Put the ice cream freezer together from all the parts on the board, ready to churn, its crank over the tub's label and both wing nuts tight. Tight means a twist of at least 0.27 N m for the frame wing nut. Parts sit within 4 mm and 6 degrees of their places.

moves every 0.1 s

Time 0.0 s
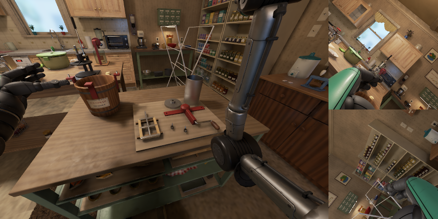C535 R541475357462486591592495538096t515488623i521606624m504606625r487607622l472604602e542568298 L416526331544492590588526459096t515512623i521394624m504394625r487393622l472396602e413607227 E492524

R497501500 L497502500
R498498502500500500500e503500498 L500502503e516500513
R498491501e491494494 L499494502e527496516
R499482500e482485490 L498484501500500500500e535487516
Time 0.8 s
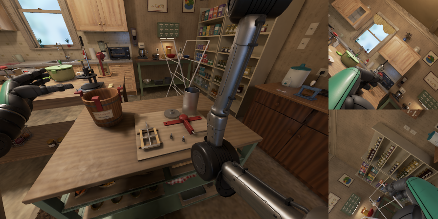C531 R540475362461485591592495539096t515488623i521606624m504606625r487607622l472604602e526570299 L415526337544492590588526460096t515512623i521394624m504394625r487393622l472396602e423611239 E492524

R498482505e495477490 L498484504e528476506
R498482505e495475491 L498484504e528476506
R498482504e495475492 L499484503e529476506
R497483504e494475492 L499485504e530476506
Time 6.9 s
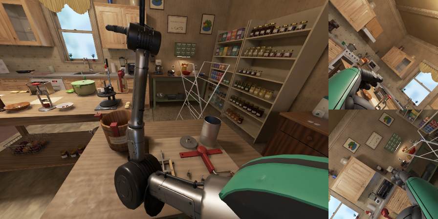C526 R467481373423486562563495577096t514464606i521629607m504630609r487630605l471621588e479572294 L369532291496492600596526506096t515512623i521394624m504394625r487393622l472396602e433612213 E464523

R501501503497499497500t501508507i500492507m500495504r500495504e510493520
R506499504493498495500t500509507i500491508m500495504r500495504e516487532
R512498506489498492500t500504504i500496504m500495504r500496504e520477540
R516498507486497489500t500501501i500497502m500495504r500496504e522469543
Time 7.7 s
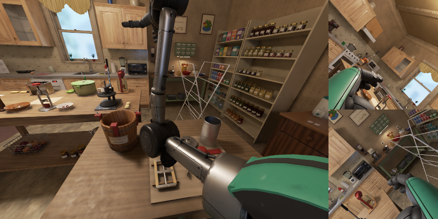C526 R479481376420523556558505581096t515473614i521619615m504620616r487621613l472617592e493554316 L369532291496492600596526506096t515512623i521394624m504394625r487393622l472396602e433612213 E464523

R518497508484496488500t500501500i500501500m500500501e543460532
R520496509484497488500t500505502i500497501m500498501e513455510
R521498509485497487500t500496498i500503499m500501500e483450487
R516504508486496487500i500502499e480452481
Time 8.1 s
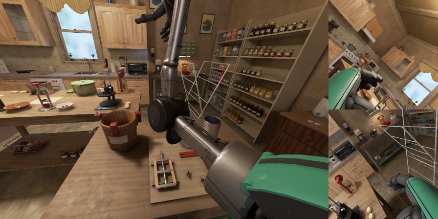C526 R489479379423547544556514582096t515477616i521617617m504619617r487621613l472617592e494537318 L369532291496492600596526506096t515512623i521394624m504394625r487393622l472396602e433612213 E464523

R516512508488496486500e494463489
R522519511491496486500e507475500
R528528514495495486500e514492509
R532532514498495486500e518502515 Le512500510
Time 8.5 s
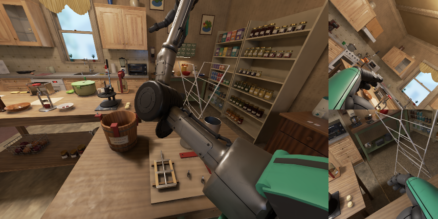C526 R499487382431565531552515584096t515474615i521620615m504620617r487621613l472617592e490528314 L369533292496492600596526506096t515512623i521394624m504394625r487393622l472396602e433612213 E464523

R533539513500494486500e519514518
R533542512502493486500e524520522
R534541513503493486500
R536543513502493486500
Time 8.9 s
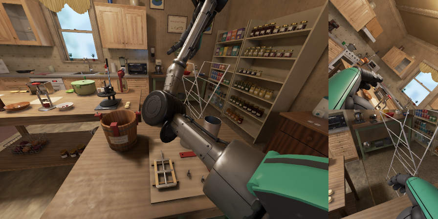C526 R515503386442577526545504589096t515474615i521620615m504620617r487621613l472617592e495537318 L369532291496492600596526506096t515512623i521394624m504394625r487393622l472396602e433612214 E464523

R536543512502493486500
R535543512502492486500
R534542512502492486500
R534543512502493487500
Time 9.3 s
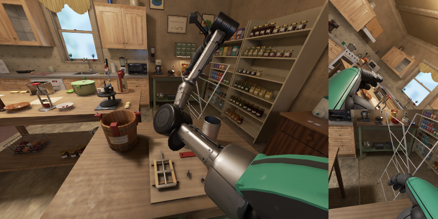C526 R531520391455586523534493594096t515474615i521620615m504620617r487621613l472617592e502549323 L369532291496492600596526505096t515512623i521394624m504394625r487393622l472396602e433612214 E464523

R534543511502493487500
R535543511503493486500
R535543512503492486500
R535543512502492487500
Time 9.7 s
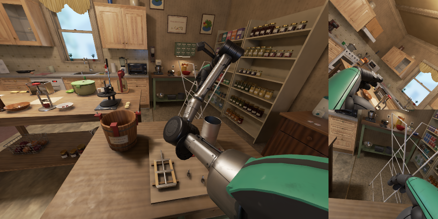C526 R547538395470593522521484596096t515474615i521620615m504620617r487621613l472617592e510561324 L369532291496492600596526505096t515512623i521394624m504394625r487393622l472396602e433612214 E464523

R534543511502493487500
R534544511502493486500
R534544511502493486500
R534543511502492487500e533516501
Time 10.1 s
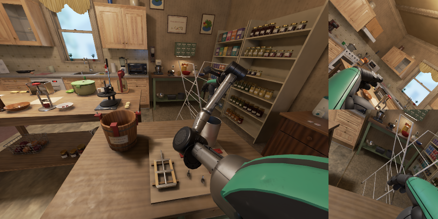C526 R562555399485596522507479597096t515474615i521620615m504620617r487621613l472617592e519571323 L369532291496492600596526505096t515512623i521394624m504394625r487393622l472396602e433612214 E464523

R534543511502493487500
R533543510502493488500
R528542509499495491500
R522538507497497495500
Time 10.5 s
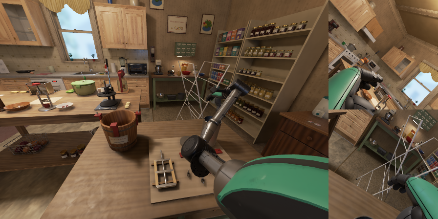C526 R577573403498597523494477597096t515474615i521620615m504620617r487621613l472617592e527579321 L369532291496492600596526505096t515512623i521394624m504394625r487393622l472396602e433612214 E464523

R515532506496499498500
R509525504496500500500
R503515502497500500500
hold
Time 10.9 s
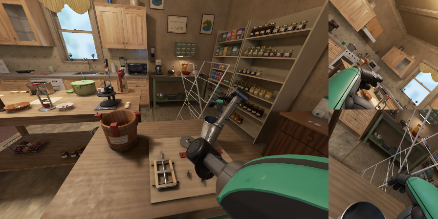C526 R583583405499598518492482598096t515474615i521620615m504620617r487621613l472617592e531580321 L369532291496492600596526505096t515512623i521394624m504394625r487393622l472396602e433612213 E464523

R498502500
hold
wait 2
R497502500
R496502500
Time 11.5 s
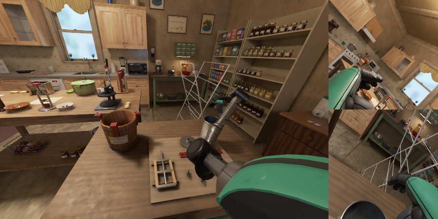C526 R582583405499598517492482598096t515474615i521620615m504620617r487621613l472617592e531581321 L369532291496492600596526506096t515512623i521394624m504394625r487393622l472396602e433612214 E464523

R496502500
hold
hold
R499511497
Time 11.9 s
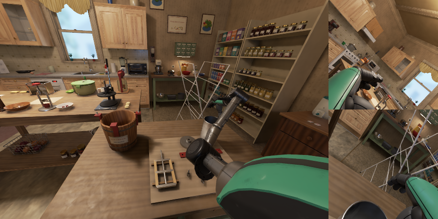C526 R582583405499598518492482598096t515474615i521620615m504620617r487621613l472617592e531581321 L369532291496492600596526506096t515512623i521394624m504394625r487393622l472396602e433612214 E464523

R500521495
R500526495
R499525497e510504499
R498524499
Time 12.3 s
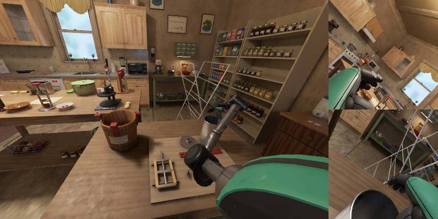C526 R583593403499598518492482598096t515474615i521620615m504620617r487621613l472617592e529585318 L369532291496492600596526506096t515512623i521394624m504394625r487393622l472396602e433611214 E464523

R497521500 L498503502
R498513500
hold
hold
hold
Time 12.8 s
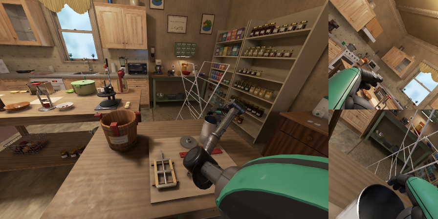C526 R583597403499598518492482598096t515474615i521620615m504620617r487621613l472617592e528587316 L369532291496492600596526506096t515512623i521394624m504394625r487393622l472396602e433612214 E464523

Rt500503502i500497502m500497502r500496502l500498502
Rt500505503i500495503m500495503r500494504l500496504
Ri500495503m500495503r500494504l500496504
Rt500503502i500496503m500495503r500495503l500495504
Rt500502501i500497502m500496503r500494503l500495504
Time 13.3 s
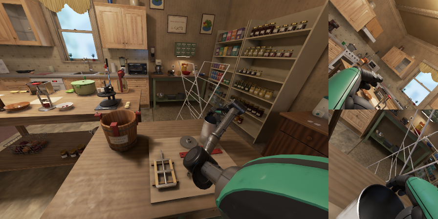C526 R583597403499598518492482598096t515478618i521614619m504614621r487614618l472612597e528587316 L369532291496492600596526506096t515512623i521394624m504394625r487393622l472396602e433612214 E464523

Rt500502501i500496503m500496503r500495503l500496503
Rt500503501i500495503m500495503r500496503l500496503
Rt500503502i500495503m500495503r500496502l500494504
Rt500504502i500499500m500494502r500494501l500494504
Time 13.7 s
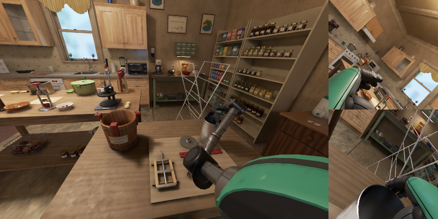C526 R583597403499598518492482598096t515482619i521611622m504609624r488608621l472606601e528587316 L369532291496492600596526506096t515512623i521394624m504394625r487393622l472396602e433612214 E464523

Rt500504503m500494501r500494500l500495503
Rt500505503m500499500r500495500l500497502
Rt500506502i500495502m500498501r500499500l500499500
Rt501522504i500488504m500493501
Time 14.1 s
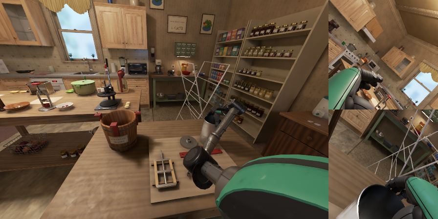C526 R583597403499598517492483598096t515481620i521612621m504609625r487604621l472601604e529587316 L369532291496492600596526506096t515512623i521394624m504394625r487393622l472396602e433612214 E464523

Rt501537505i499481505m500488501r500497501
Rt501543507i499478506m500486502r501494501
Rt499540505i499477506m501484502r501492502
Rt498531502i499475506m501482502r501491502
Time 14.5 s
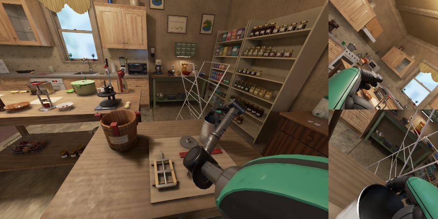C526 R583597403499598518492482598096t517490623i522611621m503609625r487604621l472598605e529587316 L369532291496492600596526506096t515512623i521394624m504394625r487393622l472396602e433612214 E464523

hold
hold
R497490499
R496478499t497533502i499478505m501485501r502493501
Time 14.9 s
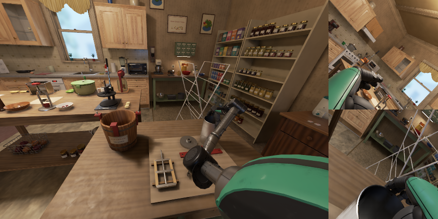C526 R582595403499598518492482598096t516489623i522609622m504607626r487602622l472598605e528586316 L369532291496492600596526505096t515512623i521394624m504394625r487393622l472396602e433611214 E464523

R491467500500499500500
R482465499500498500500
R467466498501496500500
R455470497502495501500t497531501i498476505m501483501r502491502
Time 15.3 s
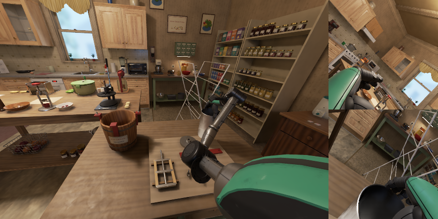C526 R573581402498598519488481598096t516491623i522611621m504609625r487605621l472598605e527582319 L369532291496492600596526506096t515512623i521394624m504394625r487393622l472396602e433611214 E464523

R449472497502494501500e489489504
R447472497502494501500e488488504
R447471497502493501500t496529502r502491502e489487505
R447472497502493501500
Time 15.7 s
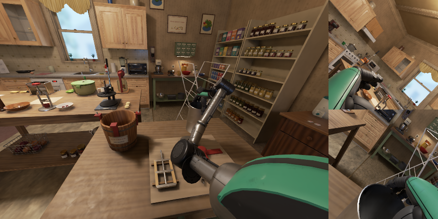C526 R553569401494597522480478595096t516491623i522612621m504610625r487605621l472598605e516580318 L369532291496492600596526506096t515512623i521394624m504394625r487393622l472396602e433611214 E464523

R448472498502494501500
R448472497502494501500
R447471497502494501500
R447471497502494501500t496529502i498474506m501481502e497488505
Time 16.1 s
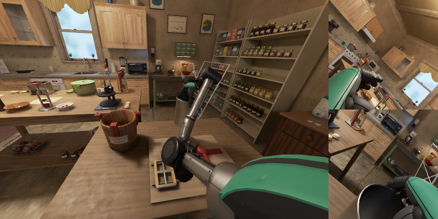C526 R531557401491597524473474593096t515491623i522611621m504610625r487605621l472599605e508576317 L369532291496492600596526506096t515512623i521394624m504394625r487393622l472396602e433612214 E464523

R447472497502494501500e508494507
R448472498503493501500e518497510
R449472498503493502500e522497512
R448472498502494502500e523493513
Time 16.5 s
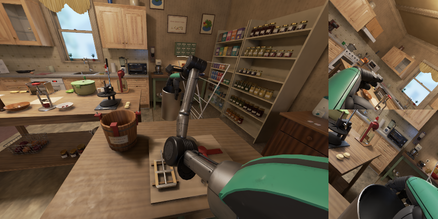C526 R510545400488596527465471589096t514491623i522611621m504609625r487605621l472599605e509575318 L369532291496492600596526506096t515512623i521394624m504394625r487393622l472396602e433611214 E464523

R447473497502494502500e518489513
R447474497502493502500t497528502i497474506r503490502e514486512
R446478498502493502500e506486509
R445482498502494501500e505486508
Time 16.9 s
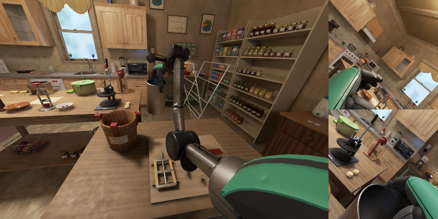C526 R489536399484595528457468585096t514491623i522611621m504609625r487605621l472599605e511569321 L369532291496492600596526506096t515512623i521394624m504394625r487393622l472396602e433612214 E464523

R443487498501494501500e502488506
R442491498501493501500e504489506
R440496498501493502500e506490506
R440500498500494501500e504491504
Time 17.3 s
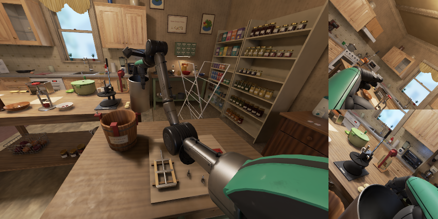C526 R466533398482595527450467580096t514491623i522611621m504609625r487605621l472599605e508563322 L369532291496492600596526506096t515512623i521394624m504394625r487393622l472396602e433612214 E464523

R439501498500494501500e502488504
R439502498500493501500e505486506
R442504499500493501500t497527502i497473506e506487505
R448510500499494501500e507490505
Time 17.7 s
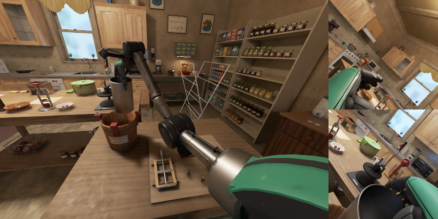C526 R443535397480595525443468576096t514490623i522611621m504609625r487605621l472599605e504555323 L369532291496492600596526506096t515512623i521394624m504394625r487393622l472396602e433612214 E464523

R461521502499496501500e509503504
R475534504498498500500e512517502
R486545506497499499500
R491549507497500499500
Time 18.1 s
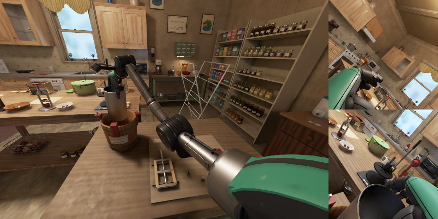C526 R434550398481596521441472575096t514490623i522611621m504609625r487605621l472600605e503557322 L369532291496492600596526506096t515512623i521394624m504394625r487393622l472396602e433612214 E464523

R493550507497500498500
R493548507497500498500t497526502
R492546506497500498500
R492544506497500498500e519519503
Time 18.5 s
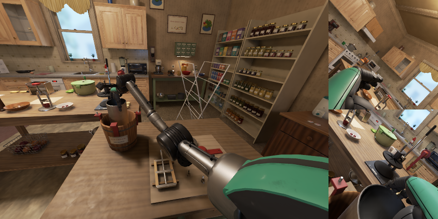C526 R433570400484597517440477576096t514490623i522611621m504609625r487605621l472600605e504564320 L369532291496492600596526506096t515512623i521394624m504394625r487393622l472396602e433612214 E464523

R492542507496500498500e520513505
R493541508496500498500e517511504
R493535507497500498500
R493527506498500498500
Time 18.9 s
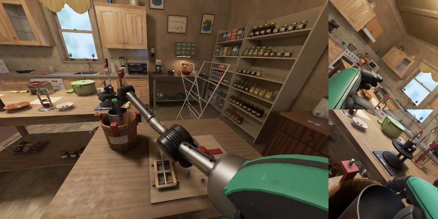C526 R431585402487598512439482577096t514490623i522611621m504609625r487605621l472600605e504566320 L369532291496492600596526506096t515512623i521394624m504394625r487393622l472396602e433612213 E464523

R494515504
Rt498525502i496472506m502480502r503489502
hold
R497501502
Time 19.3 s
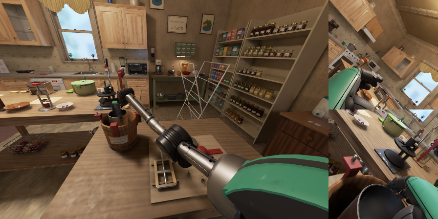C526 R431588402487598512439483577096t515490623i521611622m504609625r487605622l472600605e503566319 L369532291496492600596526506096t515512623i521394624m504394625r487393622l472396602e433612214 E464523

hold
R498503503
R499504504500500501500
R500505504
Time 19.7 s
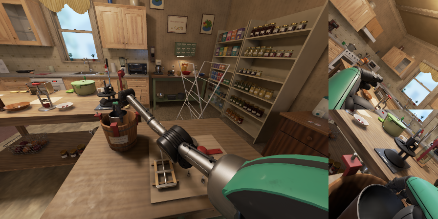C526 R431589402487598512439482577096t515490623i521611622m504609625r487604622l472600605e504566319 L369532291496492600596526506096t515512623i521394624m504394625r487393622l472396602e433612214 E464523

R499506503
R499506503
R498506503500501501500
R497506503
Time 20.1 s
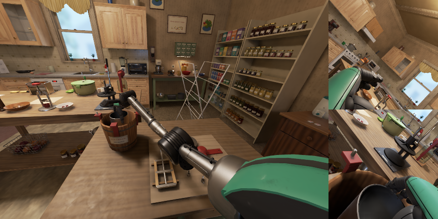C526 R432591403486598513440481578096t515490623i521611622m504609625r487604622l472600605e505568319 L369532291496492600596526506096t515512623i521394624m504394625r487393622l472396602e433612214 E464523

R497507502500500500500
R497507502
R497507502
R496507502
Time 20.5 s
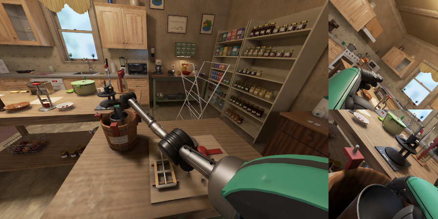C526 R432593403486598513439482577096t515490623i521611622m504609625r487604622l472600605e505569319 L369532291496492600596526506096t515512623i521394624m504394625r487393622l472396602e433612214 E464523

R496507502t496526502i497471506
R497507502
R497507502
R497507502
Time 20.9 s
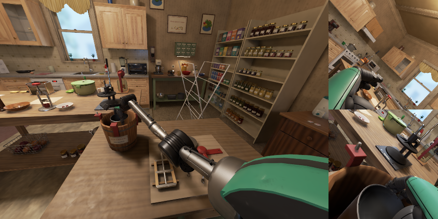C526 R432595403486598513439481577096t515490623i521611622m504609625r487604622l472600605e505570319 L369532291496492600596526506096t515512623i521394624m504394625r487393622l472396602e433612214 E464523

R497508502
R497501502500500500500 L496502499500500500500
hold
hold
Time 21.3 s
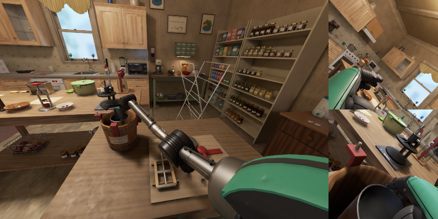C526 R432595403486598513439481577096t515490623i521611622m504609625r487604622l472600605e505570318 L369532291496492600596526506096t515512623i521394624m504394625r487393622l472396602e433612213 E464523

hold
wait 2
R496502503t496521502i497477505m502485501r503492502
Rt498508502i499492503m501494501r501497501l500501500
Rt500499500i500501500m500501500r500501500
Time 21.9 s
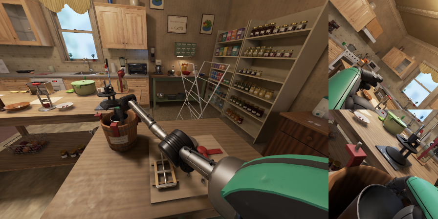C526 R432595403486598513439481577096t515489623i521611622m504609625r487605622l472601604e505570319 L369532291496492600596526506096t515512623i521394624m504394625r487393622l472396602e433612213 E464523

Rt500499500i500501499m500501499r500501500
R497502502t500500501i500501499m500502499r500502500l500502499
Rt500500501i500502498m500502498r500502499l500502499
Rt500498499i499505497m500504497r500505498l500504497
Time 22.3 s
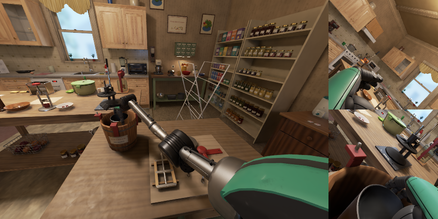C526 R432595403486598513439481577096t515485622i522614620m504612624r487607621l472603603e505570319 L369532291496491600596526506096t515512623i521394624m504394625r487393622l472396602e433612214 E464523

Rt500489494i499509493m500509492r501509495l501508494
Rt502486492i500509493m500510492r501511493l500513491
Rt500491494i500505496m500505496
Rt499498498i500499500m501500500r500504497
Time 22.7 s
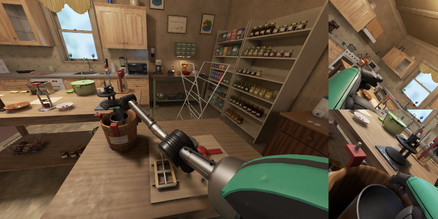C526 R432595403486598513439481577096t516473615i521623613m504622616r488618615l472612596e505570319 L369532291496492600596526506096t515512623i521394624m504394625r487393622l472396602e433612213 E464523

Ri500497502m500498501
Ri500496503l499503498
Ri500498502
hold
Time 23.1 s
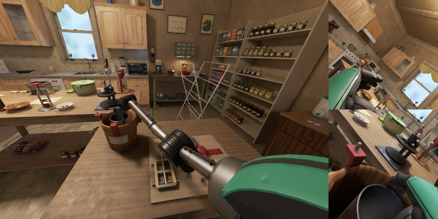C526 R432595403486598513439481577096t515474615i521619616m504620617r488620614l472616593e505570319 L369532291496492600596526506096t515512623i521394624m504394625r487393622l472396602e433612213 E464523

hold
R497501502
R497493502
R497484502501500501500
R497473502502500502500
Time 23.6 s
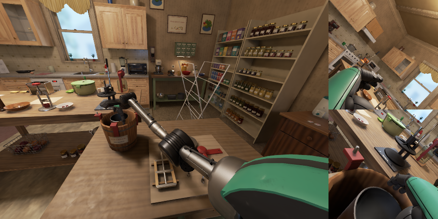C526 R432591403485598514439480577096t515474616i521619616m504620617r488620614l471616593e506570319 L369532291496492600596526506096t515512623i521394624m504394625r487393622l472396602e433612213 E464523

R498468502503500503500
R497465502503500503500
R497468501503500503500
R496473501
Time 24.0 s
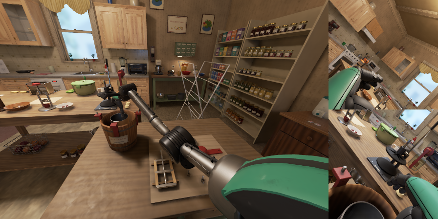C526 R432577403481596519440474576096t515474616i521619616m504620617r488620614l471616593e506567320 L369532291496491600596526506096t515512623i521394624m504394625r487393622l472396602e433612213 E464523

R497481502501501501500
R497490502
hold
R497502502500500500500
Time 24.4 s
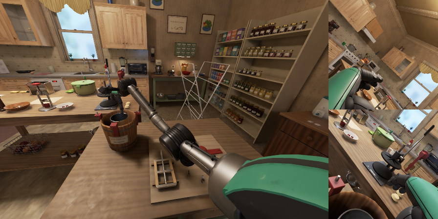C526 R432571403481596520441472576096t515474616i521619616m504620617r488620614l471616593e506565321 L369532291496491600596526506096t515512623i521394624m504394625r487393622l472396602e433612214 E464523

hold
hold
Rt500501501i499498502m500494502r500499500
Rt500505503i497494504m500473502r499480505l501494505
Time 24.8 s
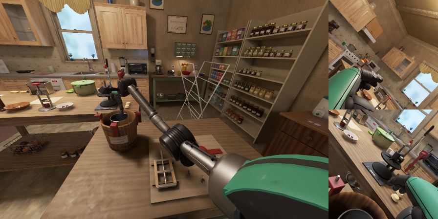C526 R432571403481596520441472576096t515475616i520618617m504615618r488618614l471616593e506566321 L369532291496492600596526506096t515512623i521394624m504394625r487393622l472396602e433612214 E464523

Rt503509505i496490506m501437483r500442495l503465514
Rt501511506i496489506m502436463r502428469l506433499
Rt501509505i497492504m502459459r503447453l506433467
Rm501486478r502479460l504462455
